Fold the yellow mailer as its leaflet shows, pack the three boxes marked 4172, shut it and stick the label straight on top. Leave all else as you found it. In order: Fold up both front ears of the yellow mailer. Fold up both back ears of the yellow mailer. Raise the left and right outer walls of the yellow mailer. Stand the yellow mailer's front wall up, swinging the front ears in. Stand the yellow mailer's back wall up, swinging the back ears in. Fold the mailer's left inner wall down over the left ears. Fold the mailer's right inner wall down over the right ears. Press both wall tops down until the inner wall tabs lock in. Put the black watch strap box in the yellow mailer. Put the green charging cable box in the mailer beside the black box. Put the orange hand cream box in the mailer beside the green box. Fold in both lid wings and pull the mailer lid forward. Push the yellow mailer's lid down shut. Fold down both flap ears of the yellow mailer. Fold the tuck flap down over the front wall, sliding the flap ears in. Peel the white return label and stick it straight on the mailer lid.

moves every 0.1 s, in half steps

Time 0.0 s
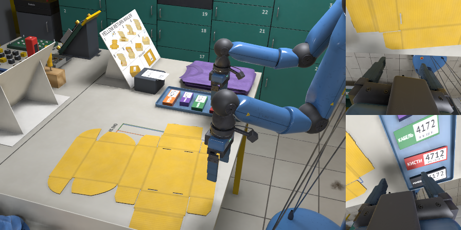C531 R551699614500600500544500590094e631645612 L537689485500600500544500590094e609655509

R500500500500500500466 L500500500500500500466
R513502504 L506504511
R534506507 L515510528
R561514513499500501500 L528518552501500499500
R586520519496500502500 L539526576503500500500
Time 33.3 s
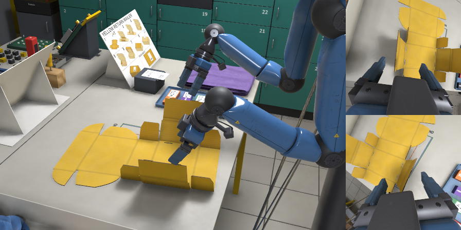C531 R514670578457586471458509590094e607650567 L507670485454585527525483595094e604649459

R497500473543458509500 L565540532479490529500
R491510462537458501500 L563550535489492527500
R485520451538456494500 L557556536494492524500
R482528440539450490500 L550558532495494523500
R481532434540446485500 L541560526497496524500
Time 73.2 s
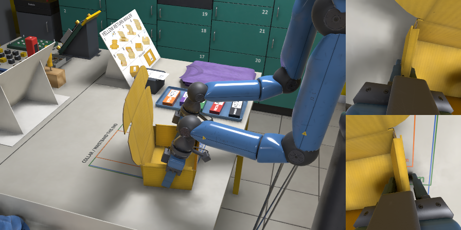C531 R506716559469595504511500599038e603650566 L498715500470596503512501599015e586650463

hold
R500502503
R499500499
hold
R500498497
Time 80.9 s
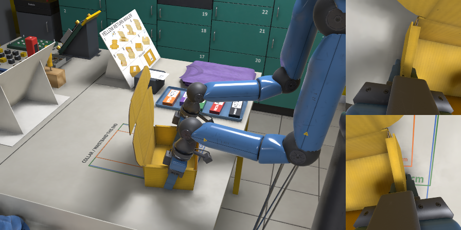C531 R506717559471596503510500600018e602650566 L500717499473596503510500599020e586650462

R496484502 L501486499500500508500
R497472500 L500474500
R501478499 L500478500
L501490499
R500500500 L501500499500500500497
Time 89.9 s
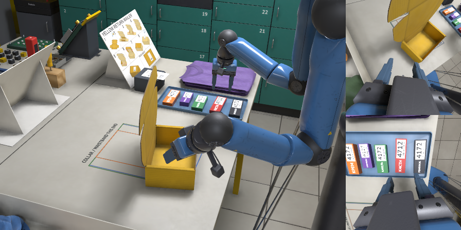C531 R556687622502598518599501484057e615650562 L504663469464574557584500554055e594650463

R535498542497534497500
R518498522500518497500
hold
hold
hold
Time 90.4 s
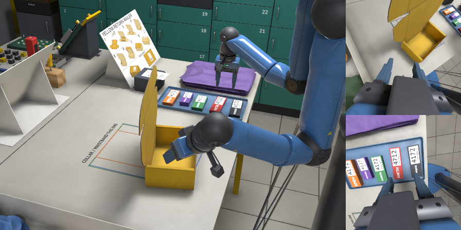C531 R559687626505598517596500473057e613650564 L504663469464574557584500554055e594650463

B499500500
B491497501
B479492502
B468488503
B466487502
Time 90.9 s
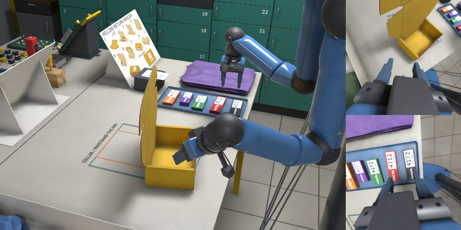C531 R567687627505598517596499473057e621650565 L513664469464574557584499554055e602650464

B472490502
B486495501
hold
R479504497
hold
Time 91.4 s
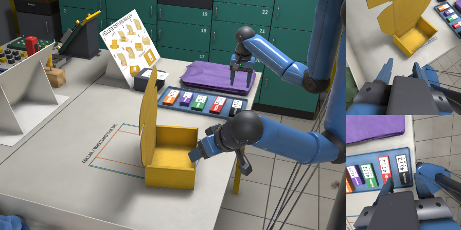C531 R573687628505598517596500474057e629650566 L520664470464574556584500554055e611650465

hold
hold
hold
hold
hold
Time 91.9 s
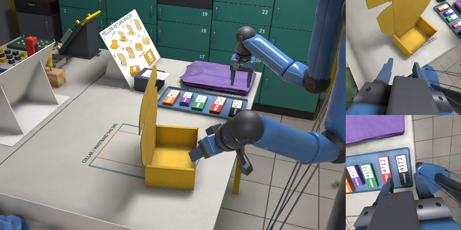C531 R575687628504598517596500474057e628650566 L522663471463574556584500554055e610650465

L491504498
L493504499
R500508500e500508500 L500510500e500508500
R504524501e500524500 L504522501e500524500
R506540500e501538499 L504536501e500538500
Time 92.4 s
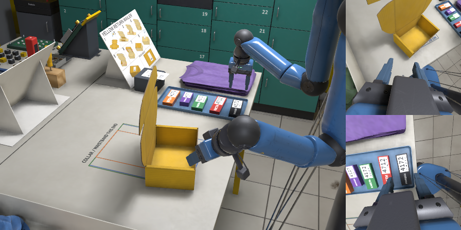C531 R574691628505598517596500474057e628653566 L520667470464574556584500554055e610653465

R503548500e501542499 L501546501e501542501
R497548500e501542499 L499550499e504542501
R497544500e500540500 L499544499e501540501
R499530499e499540501 L499530499e496540499
R501512499e497526503 L500512500e494526497
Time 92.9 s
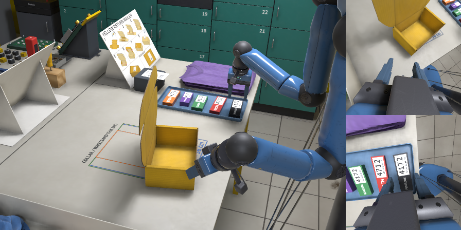C531 R574702628505598517596500474057e628664566 L520678470464574556584500554055e611664465

hold
hold
hold
L500502500
R500504500500500500461
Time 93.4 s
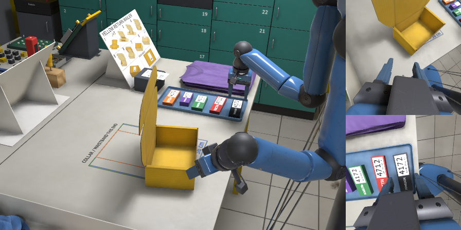C531 R574702628505598517596500474057e628665566 L520678470464574556584500554055e610665465

R500524500496500502500
R500544500490500502500
R500550503490500502500
R500544503492500503500
R500532500
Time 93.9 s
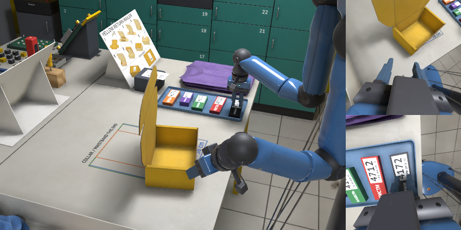C531 R574713628503599510596500474018e628665566 L520678470464574556584500554055e610665465

R499522499
R499512499
hold
hold
hold
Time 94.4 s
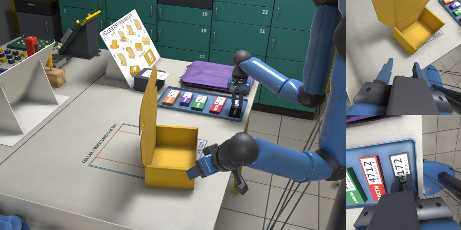C531 R574714628503599510596500474017e628665566 L521678470464574556584500554055e610665465

hold
R497508506
R493506510
R491504510
R492498506
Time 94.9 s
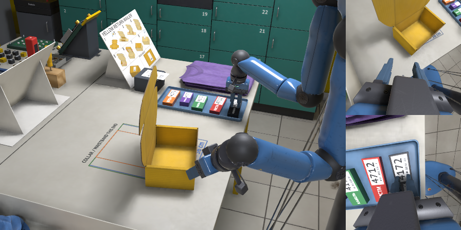C531 R572714629503600510596500474017e627665567 L520678470464574556584500554055e610665465

R494478503503500500500
R497458500506500500500
R500450497508500497500
R501454499511500497500
R500472500
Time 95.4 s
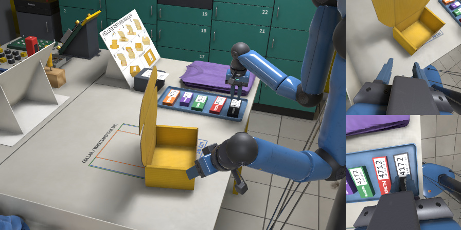C531 R572703630504599516596500474018e626665568 L520678470464574556584500554055e610665465

hold
hold
hold
hold
R500498500
R500498500500500500540
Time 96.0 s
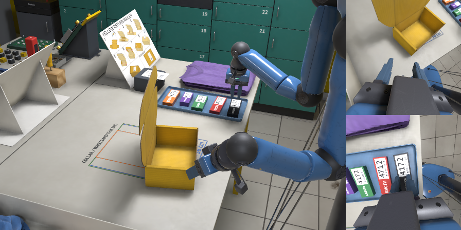C531 R572703630504599516596500474018e626665568 L520678470464574556584500554055e610665465

hold
hold
hold
hold
hold
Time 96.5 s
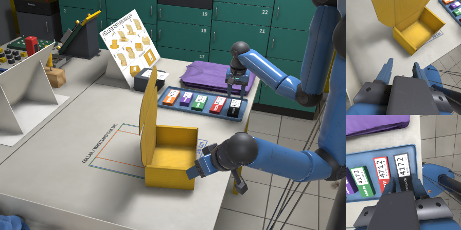C531 R572703630504599516596500474051e626665568 L520678470464574556584500554055e610665465

hold
hold
R501510501
R504524504
R507534504497502500500
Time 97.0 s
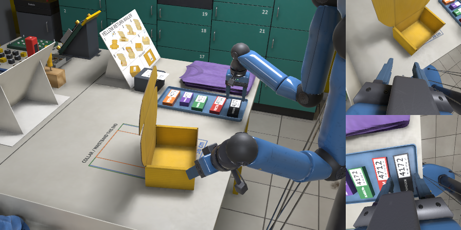C531 R572706630504599516596500474058e627665567 L520678470464574556584500554055e610665465

R506536503
R503536500499500501500
R500534500499500501500
R500530500
R500526500499500501500
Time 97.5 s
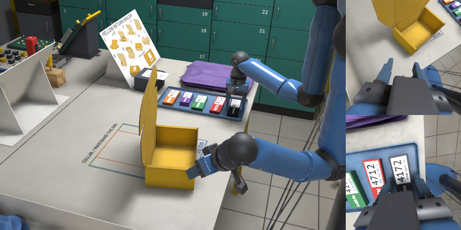C531 R573715630504599514596500473058e628665567 L520678470464574556584500554055e610665465

R500518500
hold
hold
R500500500
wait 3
R503500500
hold
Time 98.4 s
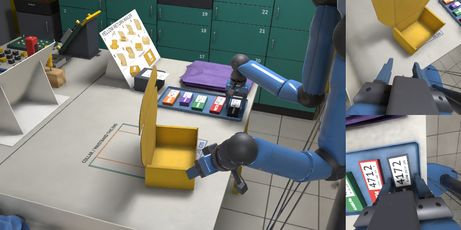C531 R573717630503599514596501473057e628665566 L520678470464574556584500554055e610665465

hold
R500498500
hold
R500500500500500500497
hold
R500500500499500499497
R500498500500500500497
R500498500500500500497
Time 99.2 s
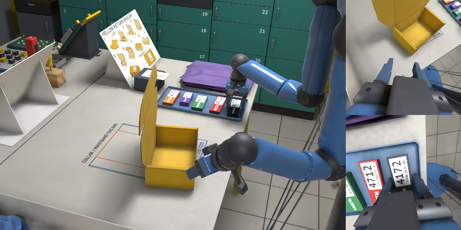C531 R573717630504599513596500473055e628665566 L520678470464574556584500554055e610665465

R500500500
R500500500500500500497
R500500500500500500497
hold
R500500500500500500497
R500500500500500500497
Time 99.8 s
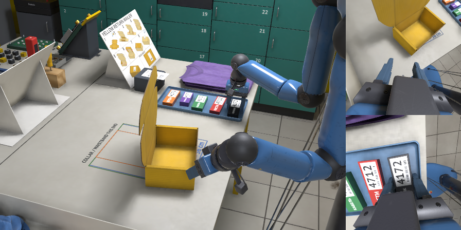C531 R573717630504599513596500473049e628665567 L520678470464574556584500554055e610665465

R500500500500500500497
hold
R500498500500500500497
hold
R500500500500500500497
R500496500500500500497
R500476500501500501497
R499452499501498501497
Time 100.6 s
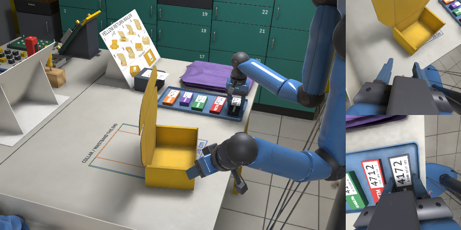C531 R573714630503599514596501473047e628665567 L520678470464574556584500554055e610665465

R490424493502494504497
R475404486499488510497
R453408471498476517497
R434424456497464519497
R418452444498452511497
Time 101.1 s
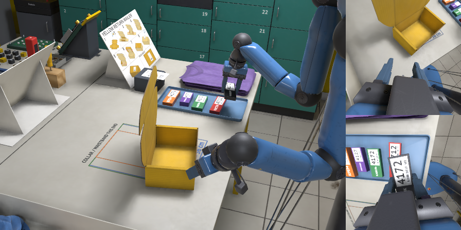C531 R561692623489599512599512495047e626665569 L520678470464574556584500554055e610665465

R408478441502442504497
R405494438503438500497
R404500437504436498497
R401502434504436498497
R398500434504436498497
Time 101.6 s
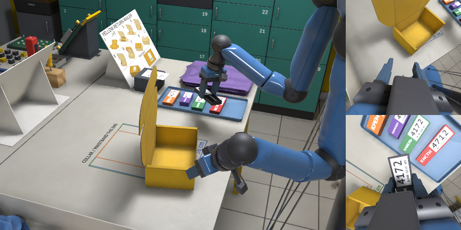C531 R535690605484598507585510551047e614664574 L520678470464574556584500554055e610665465

R399500433504438498497
R402500430504442498497
R413500418504448498497
R429502406504454498497
R452504392503462500500
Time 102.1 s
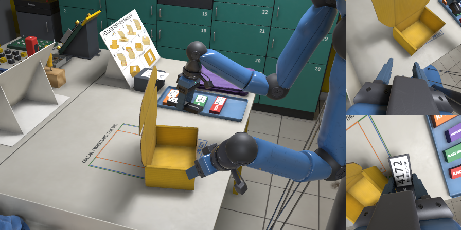C531 R512691583483599504551505586047e597661573 L520678470464574556584500554055e610665465

R472502382503472500500
R484504380503478500500
R487504380501478499497
R487504380501478499497
R487504380501478499497
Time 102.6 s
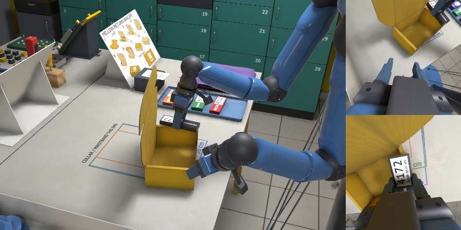C531 R507692550484599503531502595047e592659564 L520678470464574556584500554055e610665465

R486502382501478499497
R487502380501480499497
R489502384501480499497
R489502393500480500497
R492502420500486500497
